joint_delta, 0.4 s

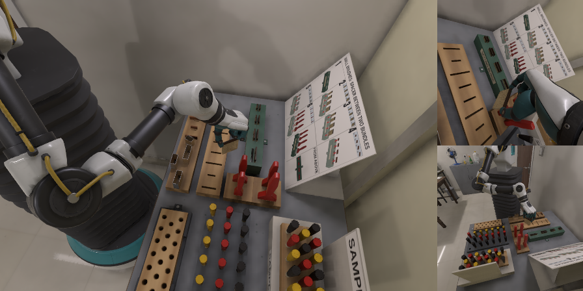R joints -19 43 115 11 -65 40, 362 -438 128, -6 -13 -99, 94 -33 -1, 32, tips 15 14 125, 15 77 125, 6 44 63, -10 43 56, -22 42 51. Torso joints 450. Base. Camera 14 -706 704, 43 39 -81, 70 -71 3

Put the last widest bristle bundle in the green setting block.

R515595430695651293485t502524496i502479495m500500500r500500500l501499501 B500500500
